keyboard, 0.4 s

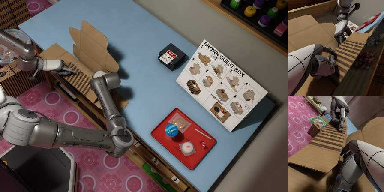R -126 1399 874, 10 98 14, -71 -3 71, 72, tips 9 -11 132, 17 108 136, 6 47 80, -11 43 71. L -320 1396 933, 50 87 7, -86 50 -13, 0, tips 27 -85 102, 31 -120 131, 5 -44 70, -10 -41 64. Base. Camera 2213, 7 86 50, 100 -8 0

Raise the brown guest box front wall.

R> x15 L> index 0 1 1
